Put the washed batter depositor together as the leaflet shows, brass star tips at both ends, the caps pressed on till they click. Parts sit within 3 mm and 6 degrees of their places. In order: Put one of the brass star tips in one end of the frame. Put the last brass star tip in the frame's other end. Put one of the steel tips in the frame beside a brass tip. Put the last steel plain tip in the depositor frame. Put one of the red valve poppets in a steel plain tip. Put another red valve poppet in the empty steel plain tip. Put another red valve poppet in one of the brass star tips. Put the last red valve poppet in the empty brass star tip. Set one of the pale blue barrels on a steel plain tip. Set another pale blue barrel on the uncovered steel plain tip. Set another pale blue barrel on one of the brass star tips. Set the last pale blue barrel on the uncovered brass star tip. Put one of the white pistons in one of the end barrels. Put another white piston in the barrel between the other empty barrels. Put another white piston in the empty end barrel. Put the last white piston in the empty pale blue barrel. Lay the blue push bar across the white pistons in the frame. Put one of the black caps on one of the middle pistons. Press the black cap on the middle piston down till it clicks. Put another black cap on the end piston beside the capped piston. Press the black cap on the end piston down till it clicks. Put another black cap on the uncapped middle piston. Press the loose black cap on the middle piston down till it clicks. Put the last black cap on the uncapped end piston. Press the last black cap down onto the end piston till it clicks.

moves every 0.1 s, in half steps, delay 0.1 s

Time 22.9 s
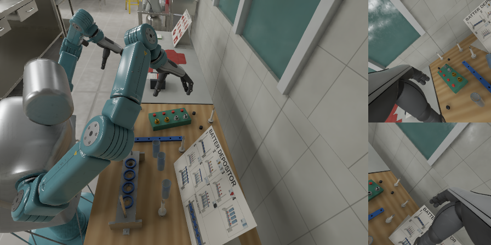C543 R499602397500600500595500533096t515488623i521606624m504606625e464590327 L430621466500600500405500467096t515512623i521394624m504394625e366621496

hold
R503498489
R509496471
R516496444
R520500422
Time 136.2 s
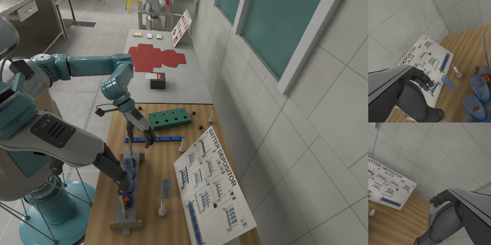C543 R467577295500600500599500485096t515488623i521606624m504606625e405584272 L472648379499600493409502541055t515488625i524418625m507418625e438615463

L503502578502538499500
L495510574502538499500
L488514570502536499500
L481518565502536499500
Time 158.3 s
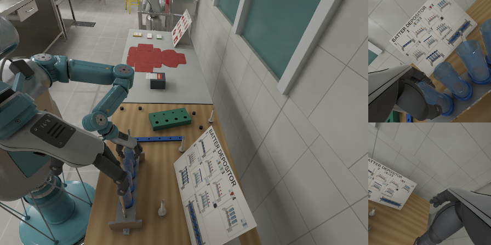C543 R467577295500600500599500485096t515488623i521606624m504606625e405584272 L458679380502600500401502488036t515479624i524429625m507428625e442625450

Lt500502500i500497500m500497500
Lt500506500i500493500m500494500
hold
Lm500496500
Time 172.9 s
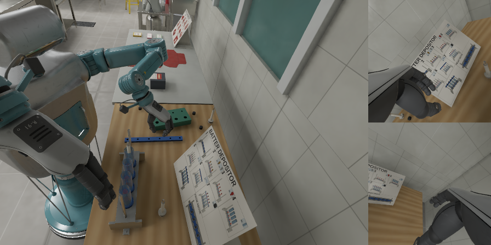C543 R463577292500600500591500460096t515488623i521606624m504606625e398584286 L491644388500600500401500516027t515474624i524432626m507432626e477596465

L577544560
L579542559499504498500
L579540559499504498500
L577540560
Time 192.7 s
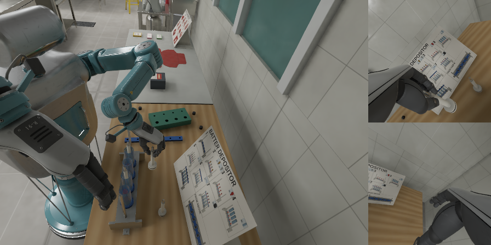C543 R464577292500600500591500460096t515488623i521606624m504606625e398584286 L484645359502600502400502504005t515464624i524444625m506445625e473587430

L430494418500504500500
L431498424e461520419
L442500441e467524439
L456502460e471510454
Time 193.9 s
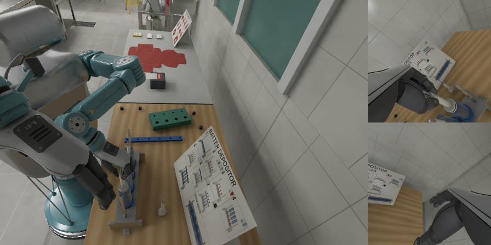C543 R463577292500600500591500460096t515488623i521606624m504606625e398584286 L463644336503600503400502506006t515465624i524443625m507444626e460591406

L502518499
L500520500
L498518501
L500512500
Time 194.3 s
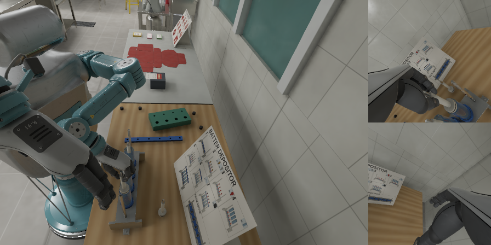C543 R463577292500600500591500460096t515488623i521606624m504606625e398584286 L463648336504600503400504506006t515465624i524443625m507444626e461593405

L500504500
hold
hold
L500514500e503516497
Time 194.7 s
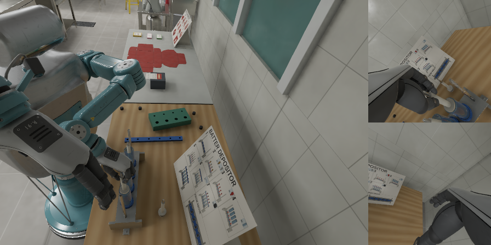C543 R463577292500600500591500460096t515488623i521606624m504606625e398584286 L463649336504600503400503506006t515465624i524443625m507444626e461594405

L500528500e507536494
L500542500e507540494
L500546500e505540495
L498546501e505546495
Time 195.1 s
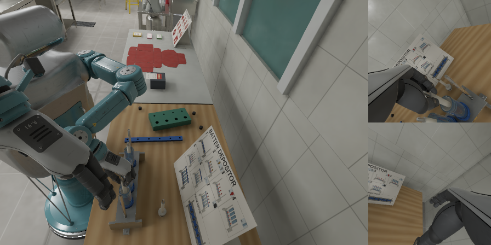C543 R464577292500600500591500460096t515488623i521606624m504606625e398584286 L463656336504600504400504506006t515465624i524443625m507444626e462599404

L500540500e503538495
L500532500e501526498
L500520500t500495499m500503499
L500510500501500502500t500498500i500501500m500501500
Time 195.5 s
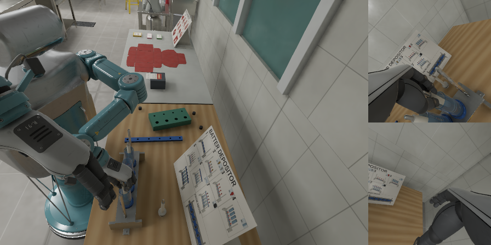C543 R464577292500600500591500460096t515488623i521606624m504606625e398584286 L463664336504600503400503506006t515465624i524443625m507444626e463607404

Lt500501500i500499500m500499500
Li500498500m500499500
Lt500502500i500498500m500498500
Lt500502500i500497500m500497500
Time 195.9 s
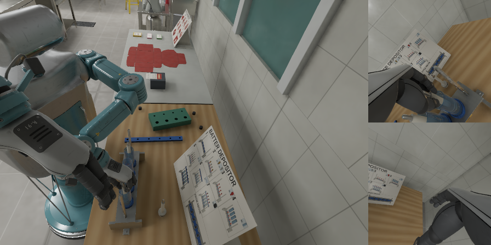C543 R463577292500600500591500460096t515488623i521606624m504606625e398584286 L463664336503600504400503506009t515466625i524442625m507443626e463608404

Lt500506500i500494500m500492500
Lt500507500i500493500m500491500
Lt500505500
hold
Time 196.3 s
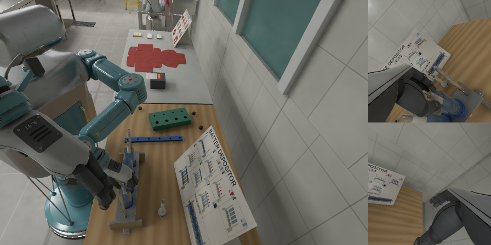C543 R463577292500600500591500460096t515488623i521606624m504606625e398584286 L463664336503600504400503506022t515472625i524435625m507435626e463608404

hold
Lm500500499
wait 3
L500474500
L500448500
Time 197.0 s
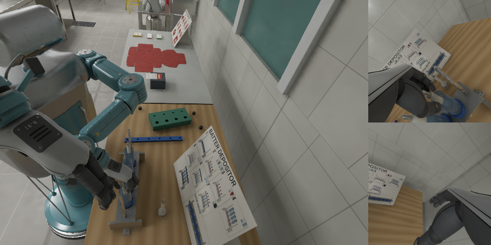C543 R463577292500600500591500460096t515488623i521606624m504606625e398584286 L463664336503600504400503506025t515473625i524434625m507433625e463608404

L500432500
L506432498500498500500t500501500i500498500m500499500
L526440497500496500500
L546454494498494501500i500499500
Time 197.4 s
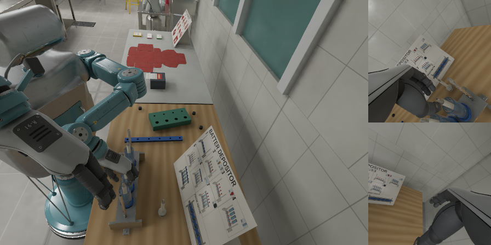C543 R463577292500600500591500460096t515488623i521606624m504606625e398584286 L464650336503600503400503505026t515474625i524433625m507433625e462602404

L564472491498492501500e502486506
L572492489498492501500e501494502
L575520486498492501500e499510496
L577542485498490501500
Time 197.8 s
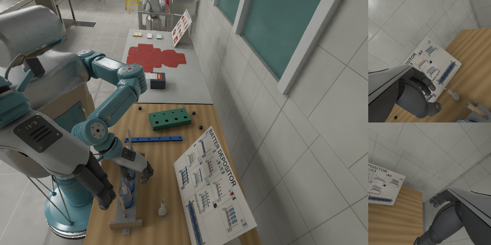C543 R463577292500600500591500460096t515488623i521606624m504606625e398584286 L477646334502600503400502500027t515474625i524432625m507432625e463599405

L573564486498488501500
L565578488496490501500
L557584497496492501500e500566492
L548584508496492499500
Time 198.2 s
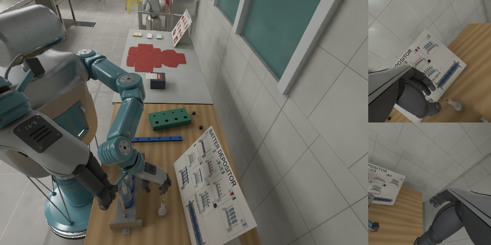C543 R463577292500600500591500459096t515488623i521606624m504606625e398584286 L492659331500600501400500492027t515474625i524432625m507432625e461606402

L533574514498494499500
L521556517
L509530510
hold
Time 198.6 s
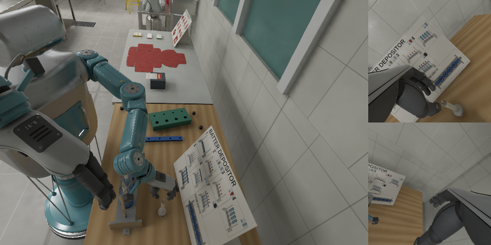C543 R463577292500600500591500460096t515488623i521606624m504606625e398584286 L499673334500600500401500489027t515474625i524432625m507432625e462617403

hold
L500500500
hold
L501508502
L500522500
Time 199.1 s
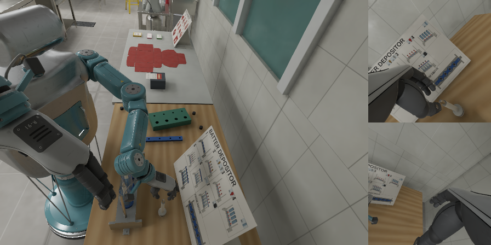C543 R463577292500600500591500460096t515488623i521606624m504606625e398584286 L499673334500600500401500489027t515474625i524432625m507432625e463617404

L500536500
L500546500e493540498
L498552501e491544498
L498554501
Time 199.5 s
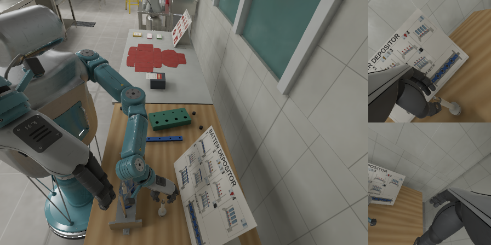C543 R463577292500600500591500459096t515488623i521606624m504606625e398584286 L499681334500600500401500489027t515474625i524432625m507432625e462622404

L500544500t500494500i500505500m500505500
L500528500500498500500
L502514499t500494500i500505500
Lt500494500i500505500m500505500
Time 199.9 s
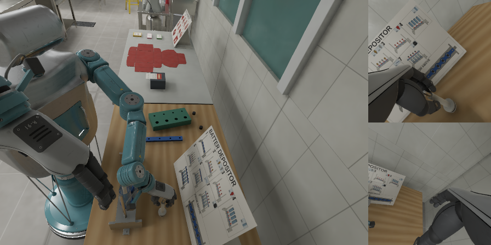C543 R463577292500600500591500460096t515488623i521606624m504606625e398584286 L499689334500600500401500488018t515470625i524436625m507436625e460628403

Lt500495500i500505500m500505500
L498500501t500495500i500505500
Lt500494500i500506500m500505500
Lt500499500i500506500m499500500
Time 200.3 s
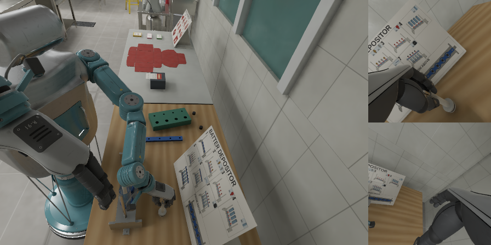C543 R463577292500600500591500460096t515488623i521606624m504606625e398584286 L498690334500600500401500488009t515465625i524441626m507441625e460628402

Lt500496498i499502499m500501499
Lt501491496i499502498m500503498
L500494500
L500482500i499503499
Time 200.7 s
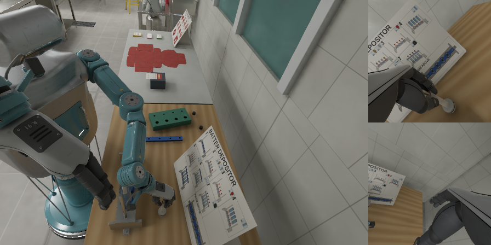C543 R464577292500600500591500460096t515488623i521606624m504606625e398584286 L499690334500600500401500488007t515464624i524443625m507441625e460629403

L500472500t500493498
L500466500i499504499
L500472500
L500486500
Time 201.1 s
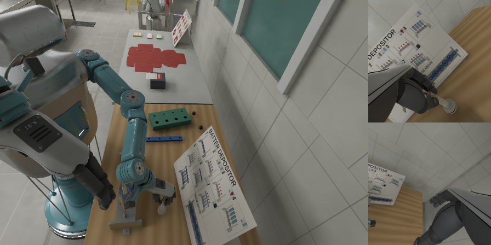C543 R463577292500600500591500460096t515488623i521606624m504606625e398584286 L498684334500600500401500488007t515463624i524442626m507441625e461626403

hold
hold
L494478508500506500500
L484456517499510498500
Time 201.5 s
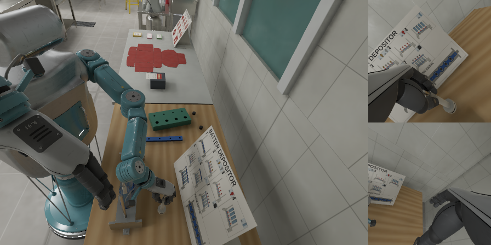C543 R463577292500600500591500460096t515488623i521606624m504606625e398584286 L498683334500600500401500488007t515463624i524443626m507441625e461625403

L473432530501516498500t501492498m499504498
L465420539501520498500t501491497i499505498m499505498e545454556
L460410544501520498500t501490497
L457410547501520498500
